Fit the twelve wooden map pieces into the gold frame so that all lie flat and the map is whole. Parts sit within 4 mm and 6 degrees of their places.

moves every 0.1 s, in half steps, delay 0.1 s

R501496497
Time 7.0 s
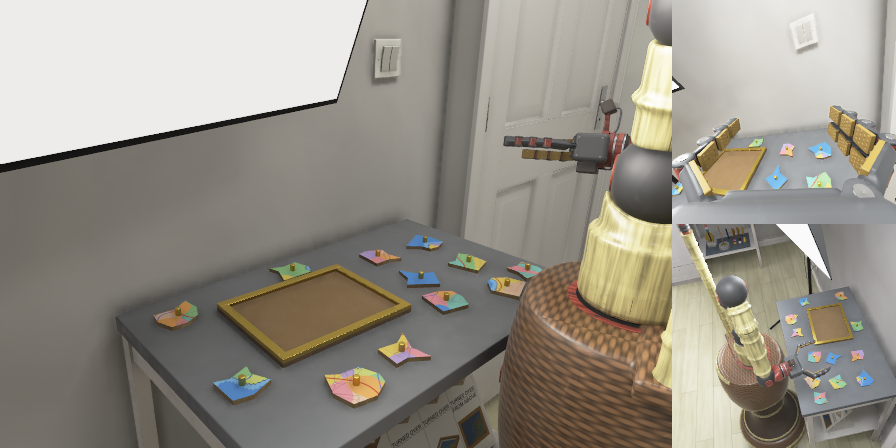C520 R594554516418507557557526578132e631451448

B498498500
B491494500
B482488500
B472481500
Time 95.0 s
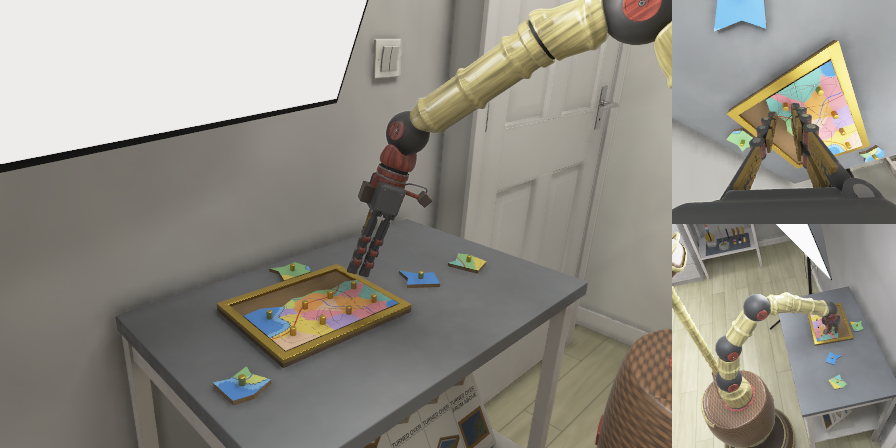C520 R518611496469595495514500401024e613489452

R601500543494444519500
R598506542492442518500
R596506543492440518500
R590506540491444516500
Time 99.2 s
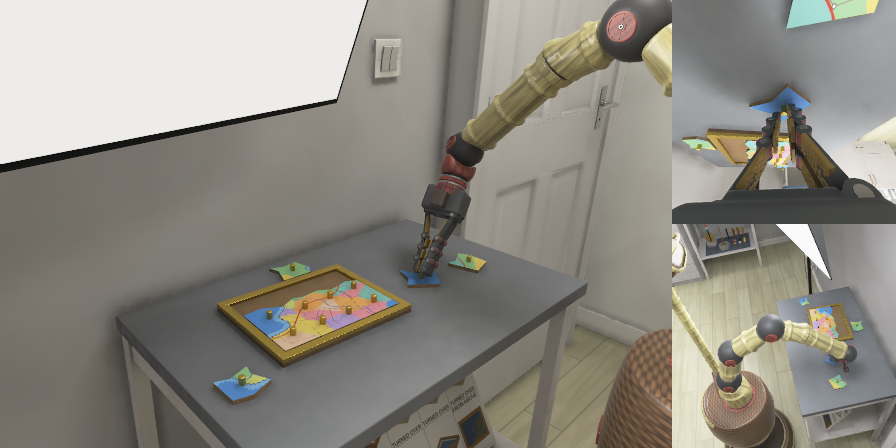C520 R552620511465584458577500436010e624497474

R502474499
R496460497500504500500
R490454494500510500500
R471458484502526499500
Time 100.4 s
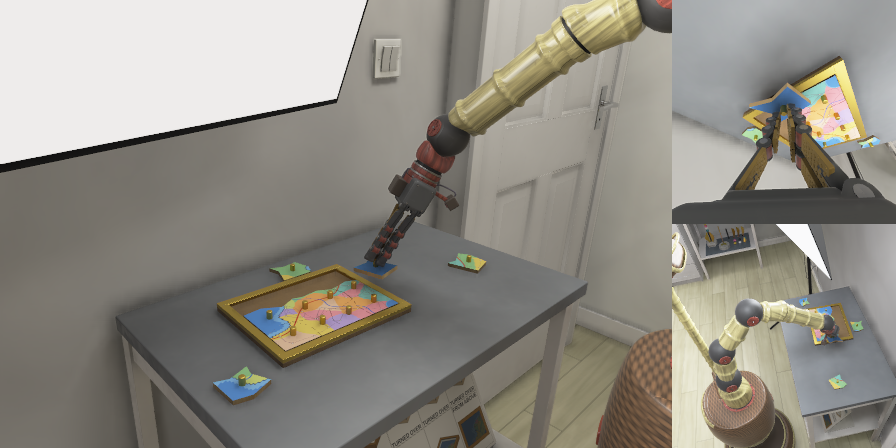C520 R524608500454589499502500400010e624485451

R444494476499550498500
R445494478500548500500
R447494478500546500500
R446496477498546501500
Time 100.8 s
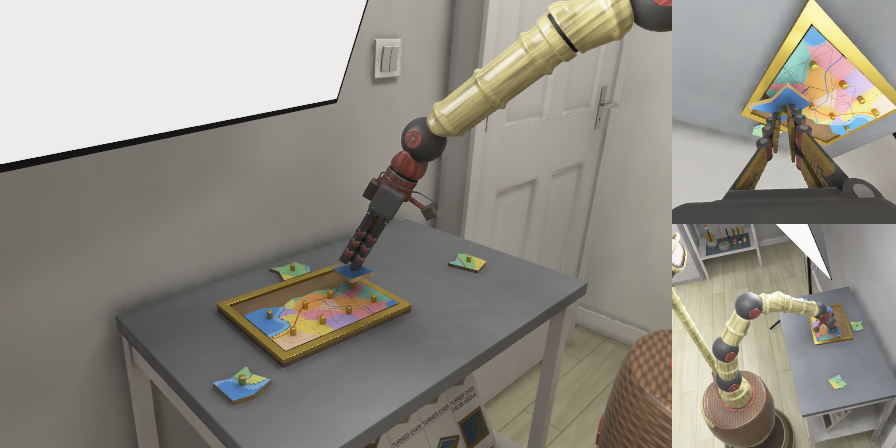C520 R512608495458590514469501405010e617485446

R446496477499548503500
R445498478501548502500
R443498479502550504500
R435500476502556504500
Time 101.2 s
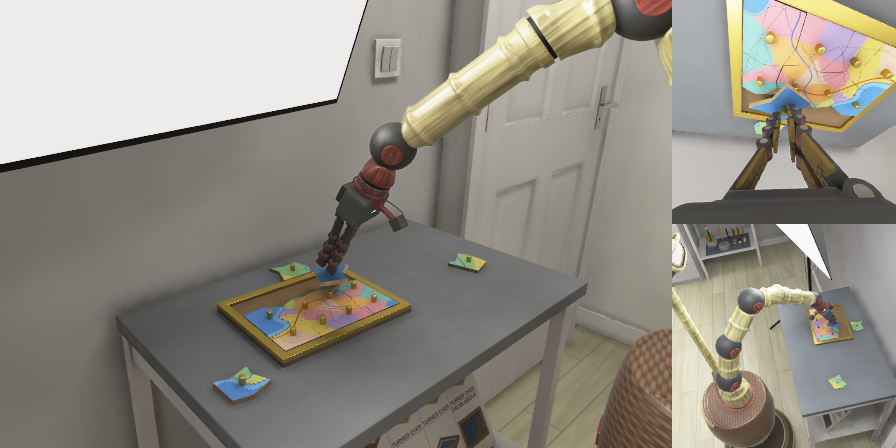C520 R500608490465589528440501420010e608487442

R426500472503564505500
R417500468507570505500
R414502467510574506500
R416504471509570504500
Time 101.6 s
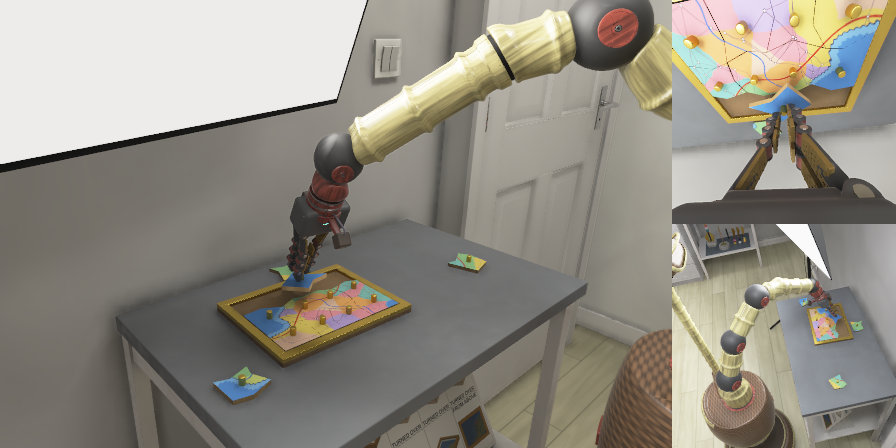C520 R484608485478587544412502453010e593497437

R422504474507566505500
R430504476506558503500
R441504480505552502500
R454508482505542502500
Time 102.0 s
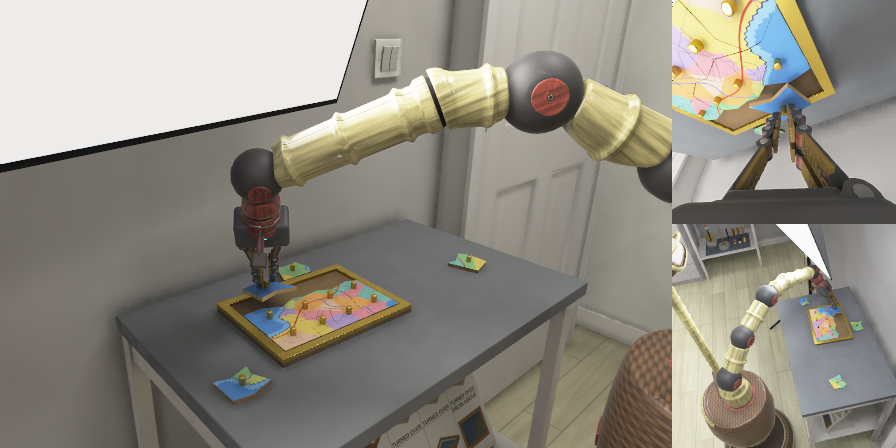C520 R468610479499584554400501496010e572517432

R474514489503526501500
R493518495501512502500
R504510503
hold
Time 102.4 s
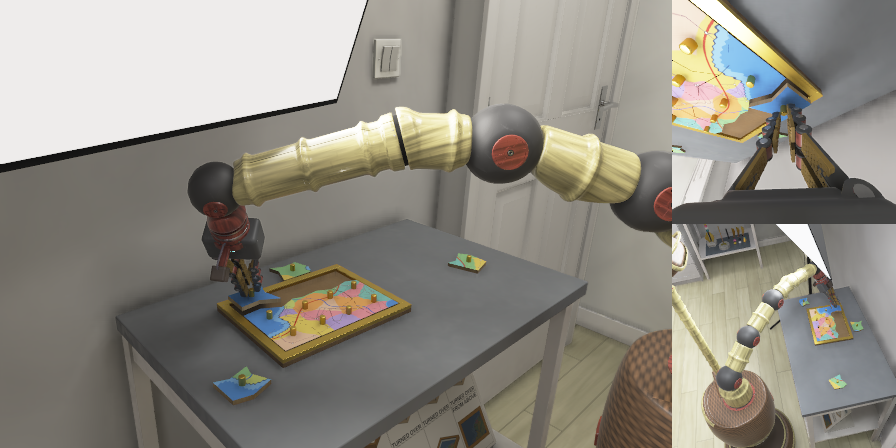C520 R463613477508583555401501513010e561535430

hold
hold
hold
hold
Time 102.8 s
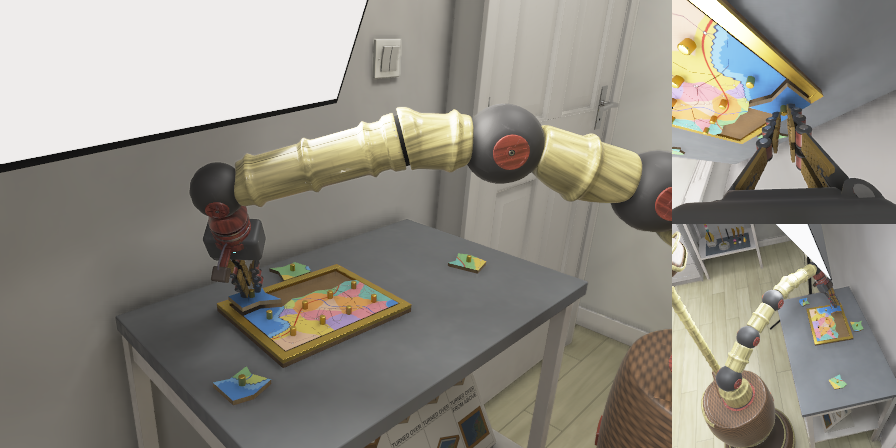C520 R463613477507583555401501512010e561535430

hold
R505494502
hold
R505496502
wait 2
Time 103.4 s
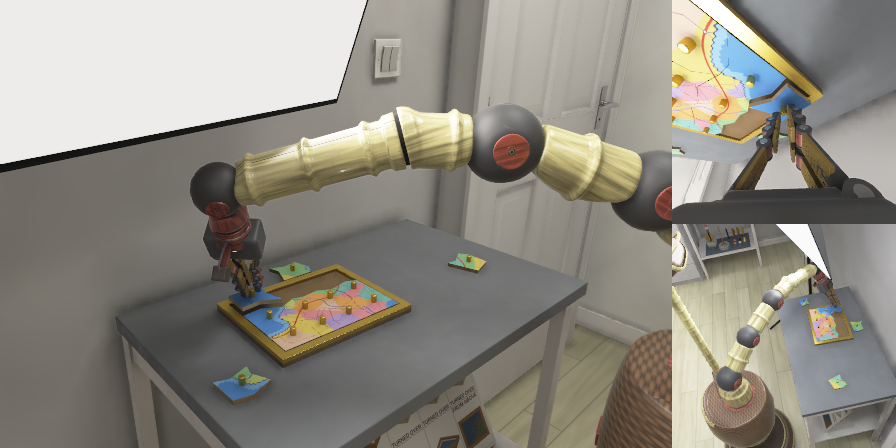C520 R463613478507583555401501512010e561535430

hold
R505500502
R506504503
R506508503
R505508502
R504508500
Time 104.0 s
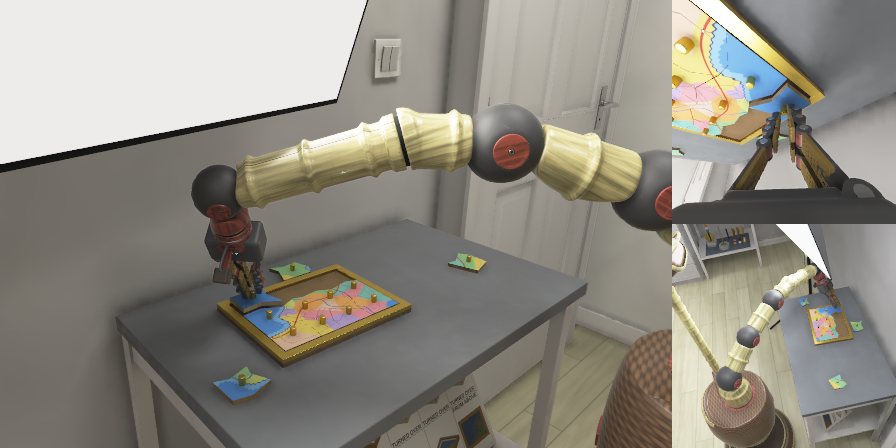C520 R463615478507583555401501512010e561535431

R502508499
R501504497
R503502496
hold
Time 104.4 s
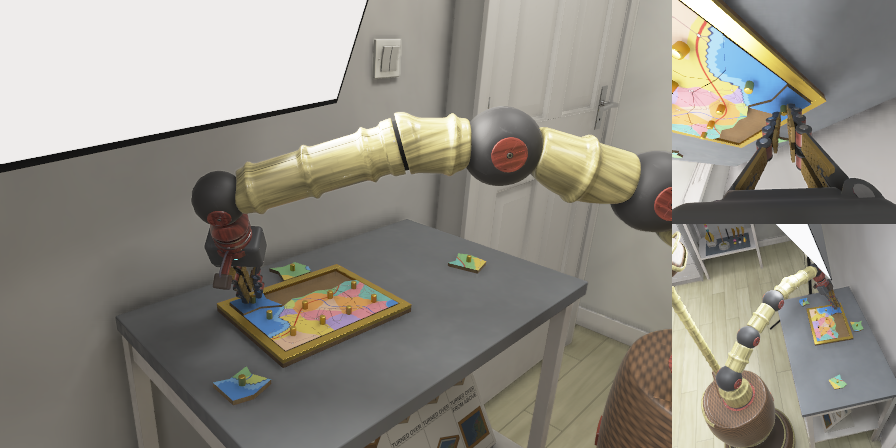C520 R463617478507583555401501512010e560536431

R504498500
hold
hold
hold
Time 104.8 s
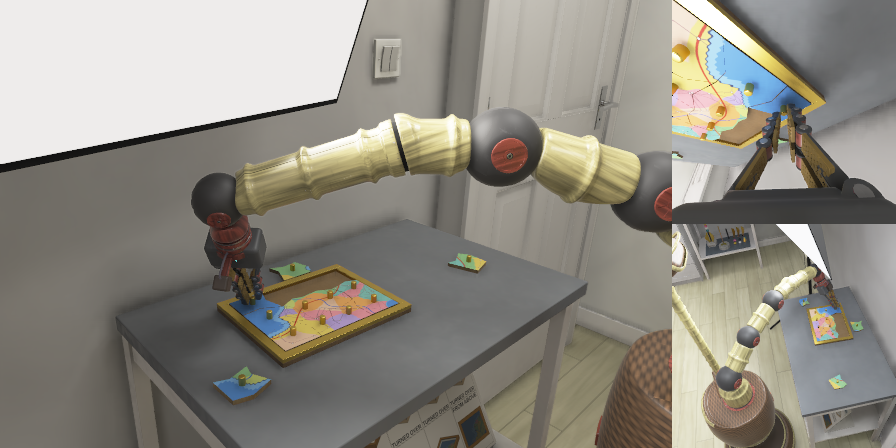C520 R463617478507583555401501512010e560536430

R504496500500502500514
hold
R504496500500500500500
hold
hold
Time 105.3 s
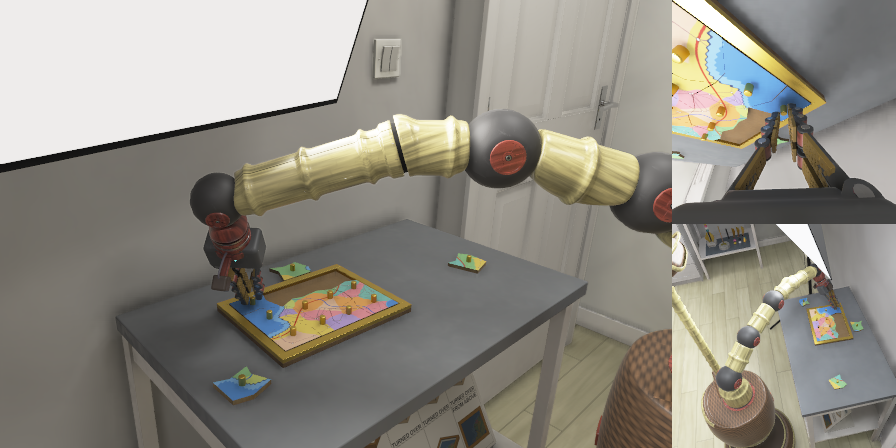C520 R463617478508583555401501513016e560537430

hold
R503490501
R503470501
R504456498500498500500
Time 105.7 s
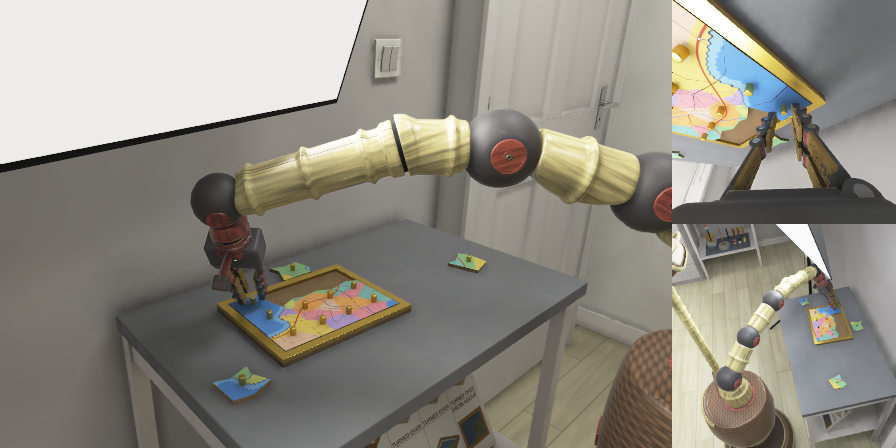C520 R463617478508583555401501513024e560536430

R506458490498490501500
R508474477498474501500
R509484459498452501500
R510490442497436499500
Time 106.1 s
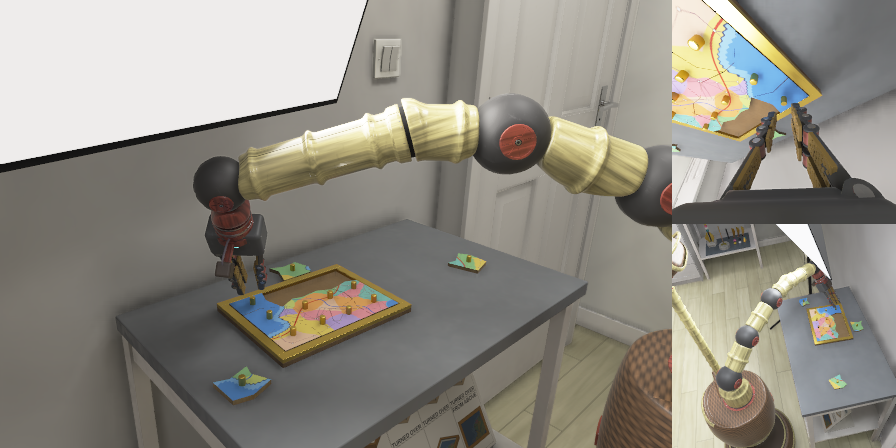C520 R463611476503584554400501505024e564529429

R512492434496426500500
R511494437495424498500
R510494438495424498500
R508496439495426498500
